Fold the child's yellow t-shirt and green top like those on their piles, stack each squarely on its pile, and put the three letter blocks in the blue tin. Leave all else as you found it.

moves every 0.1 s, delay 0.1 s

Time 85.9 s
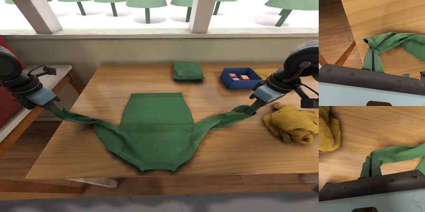C549 R591584315500600500408500460003e638534255 L403585312500600500593500463003e361539249 E499550

R498498478499510500500e506500487 L503497478500490500500
R498498477499511500500e506501486 L502498477499489500500
R499497476500512500500e507502483 L502498477499488500500
R499498475500512500500e507502482 L502498476500488500500
R498498475499512500500e505502482 L503498475500488500500
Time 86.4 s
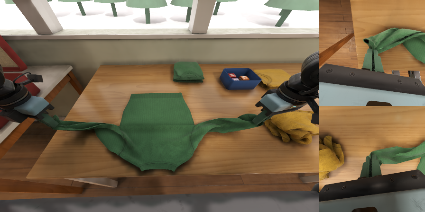C549 R590583301500600500402500482003e642535244 L405584299499600500599501485003e357538239 E499550

R498499474499512500500 L502499474500488499500
R499500475500512500500 L502500475500488499500
R500500484500508500500 L501500484499492500500
hold
hold
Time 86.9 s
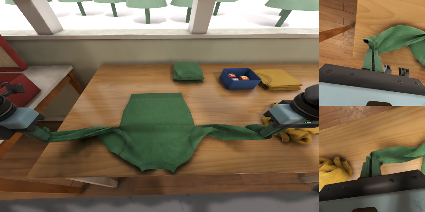C549 R590583292500600500400500498003e644536238 L405583289500600500600500502003e355538231 E499550

hold
hold
hold
R500501509500508500500 L500501510501492500500
R500502519500517500500 L500502519501484500500
